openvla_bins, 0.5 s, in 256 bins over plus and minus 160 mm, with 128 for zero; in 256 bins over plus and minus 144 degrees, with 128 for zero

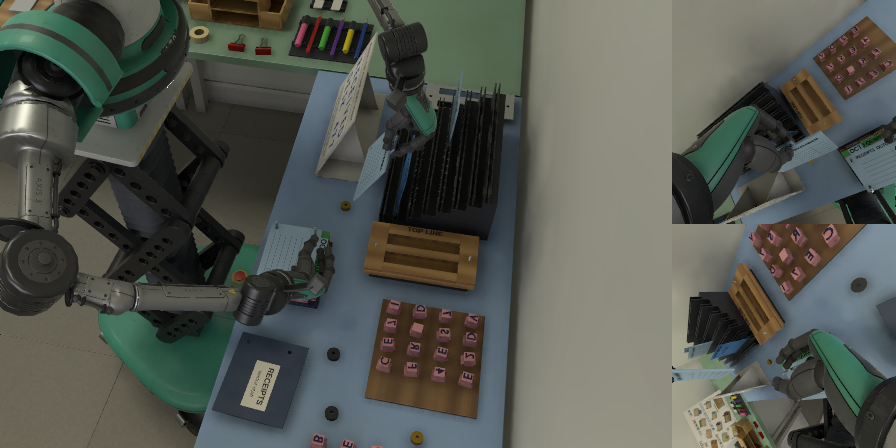R -32 43 1283, 19 -73 66, 47 65 59, 19, tips 15 30 125, 24 64 126, 7 64 126, -10 40 65, -22 40 59. L 104 -140 1278, -46 48 74, -87 -41 -28, 0, tips 15 -38 124, 24 -52 125, 7 -53 125, -10 -43 56, -22 -41 51. Base. Camera 1184, 0 -61 -79

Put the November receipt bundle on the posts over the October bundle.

166 113 138 128 139 117 52 128 128 128 128 128 128 128 128 128 128 128 128 129 127 129 112 175 152 130 121 133 1 128 128 128 128 128 128 128 128 128 128 128 128 128 128 128 128 128 128
